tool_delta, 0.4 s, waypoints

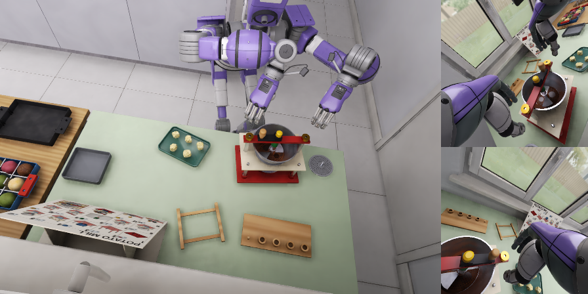R 189 731 591, 0 100 0, -56 0 -83, 47, tips 15 16 124, 21 78 126, 4 77 125, -12 79 122. L 399 731 595, 0 100 0, 56 0 83, 46, tips 15 -17 124, 21 -77 126, 4 -78 126, -12 -79 122. Base. Camera 1034, 6 85 53, 100 -7 0

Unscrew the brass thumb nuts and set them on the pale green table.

R500499500500500500500t500500500i500500499m500501500r500500500 L500501500500500500501t500500500i500500500m500501499r500500500 B530471500
